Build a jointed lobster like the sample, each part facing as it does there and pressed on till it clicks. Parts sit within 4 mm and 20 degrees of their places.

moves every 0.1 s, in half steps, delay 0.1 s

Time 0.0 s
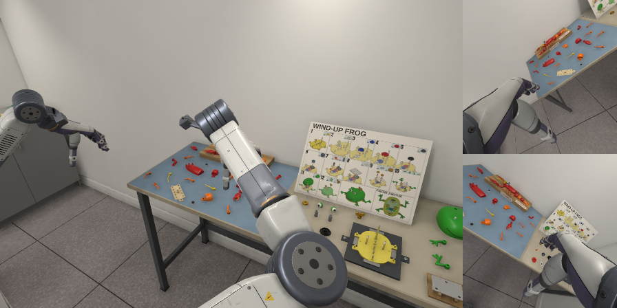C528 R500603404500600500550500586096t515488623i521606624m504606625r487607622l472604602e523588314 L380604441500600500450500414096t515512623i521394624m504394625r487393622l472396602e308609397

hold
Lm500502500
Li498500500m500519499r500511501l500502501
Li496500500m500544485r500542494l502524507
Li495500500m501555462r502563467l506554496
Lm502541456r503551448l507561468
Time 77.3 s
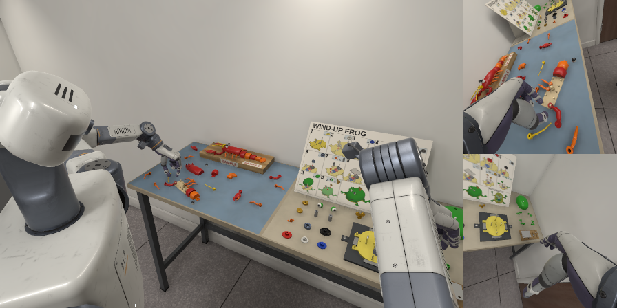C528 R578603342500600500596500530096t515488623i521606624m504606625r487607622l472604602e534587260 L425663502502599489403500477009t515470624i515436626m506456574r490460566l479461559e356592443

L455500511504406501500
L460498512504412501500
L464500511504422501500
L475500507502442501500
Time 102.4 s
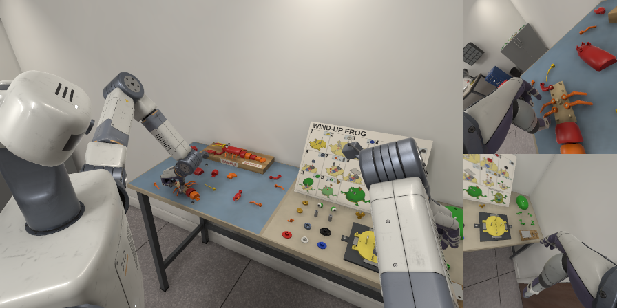C528 R578603342500600500596500530096t515488623i521606624m504606625r487607622l472604602e534587260 L433669483489599509579514440028t515483625i515423626m507456574r490460566l478461559e411558461

hold
L502496499
L503490497
L503484497
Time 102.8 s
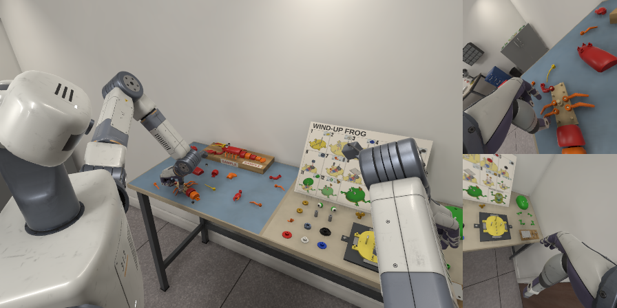C528 R578603342500600500596500530096t515488623i521606624m504606625r487607622l472604602e534587260 L433668483489599509578514440028t515483625i515423626m507456574r490460566l478461559e410557461

L499482498
L500488500
L500494500
hold
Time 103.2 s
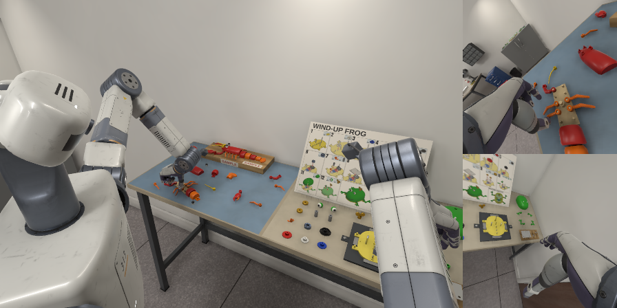C528 R578603341500600500596500530096t515488623i521606624m504606625r487607622l472604602e534587260 L433665483489599509578514440028t515483625i515423626m507456574r490460566l478461559e410555460

hold
hold
L502498499499502498500
L512498497497510488500
L523498493495520474500
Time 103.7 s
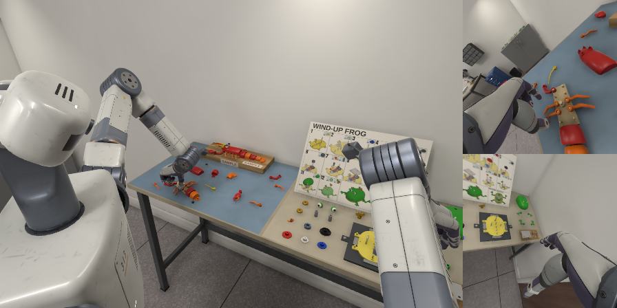C528 R578603342500600500596500530096t515488623i521606624m504606625r487607622l472604602e534587260 L434665483492599508577512438028t515483625i515423626m507456574r490460566l478461559e409554459

L531500491491524467500
L533500491489526464500
L535500490486526465500
L533500492486524467500
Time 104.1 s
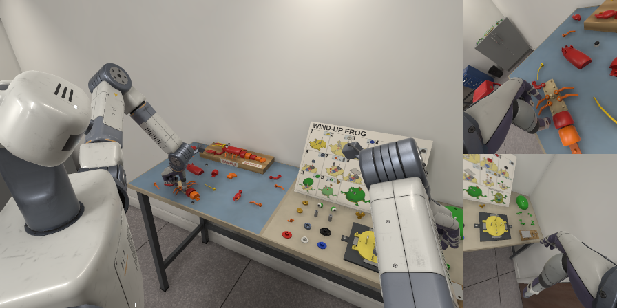C528 R578603342500600500596500530096t515488623i521606624m504606625r487607622l472604602e534587260 L441665481515599501567491426028t515483625i515423626m507456574r490460566l478461559e402550455

L521500494489516478500
L510500497
hold
hold
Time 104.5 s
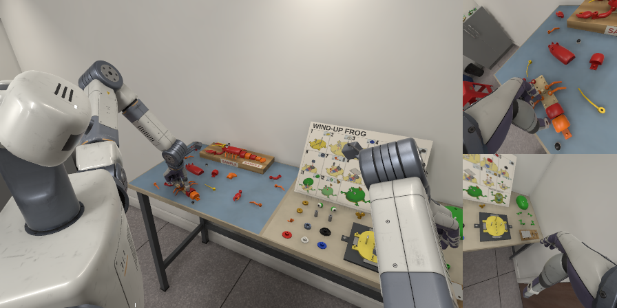C528 R578603342500600500596500530096t515488623i521606624m504606625r487607622l472604602e534587260 L444665480524597495560481422028t515483625i515423626m507456574r490460566l478461559e399548454

hold
L498506501
L500512500
L500520500500502500500
L501520502e507514510
